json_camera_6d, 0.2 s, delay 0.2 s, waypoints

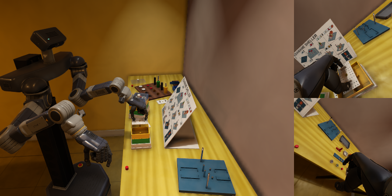R -184 248 731, 0 97 24, 100 2 -7, 39, tips 15 9 124, 15 84 125, 6 43 74, -10 40 66, -22 39 60. L -42 119 1117, 1 89 46, -100 4 -5, 33, tips 15 -14 124, 15 -80 126, 6 -45 63, -11 -43 56, -22 -42 51. Base. Camera 795, -2 -89 -46
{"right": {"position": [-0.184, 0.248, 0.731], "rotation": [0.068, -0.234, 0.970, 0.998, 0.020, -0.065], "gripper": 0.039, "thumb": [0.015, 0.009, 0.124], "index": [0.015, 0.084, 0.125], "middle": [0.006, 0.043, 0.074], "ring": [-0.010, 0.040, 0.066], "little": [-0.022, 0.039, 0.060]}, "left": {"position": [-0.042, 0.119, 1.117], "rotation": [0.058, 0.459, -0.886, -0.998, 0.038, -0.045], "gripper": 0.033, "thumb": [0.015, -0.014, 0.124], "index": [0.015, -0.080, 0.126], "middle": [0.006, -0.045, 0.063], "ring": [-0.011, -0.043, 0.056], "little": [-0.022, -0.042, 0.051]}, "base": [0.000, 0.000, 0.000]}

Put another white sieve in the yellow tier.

{"right": {"position": [-0.184, 0.247, 0.732], "rotation": [0.064, -0.230, 0.971, 0.998, 0.015, -0.062], "gripper": 0.039, "thumb": [0.015, 0.009, 0.124], "index": [0.015, 0.083, 0.125], "middle": [0.006, 0.043, 0.074], "ring": [-0.010, 0.040, 0.066], "little": [-0.021, 0.039, 0.060]}, "left": {"position": [-0.040, 0.163, 1.116], "rotation": [0.065, 0.455, -0.888, -0.998, 0.043, -0.051], "gripper": 0.018, "thumb": [0.016, -0.027, 0.123], "index": [0.016, -0.068, 0.125], "middle": [0.006, -0.045, 0.063], "ring": [-0.011, -0.043, 0.055], "little": [-0.021, -0.041, 0.051]}, "base": [0.000, 0.000, 0.000]}
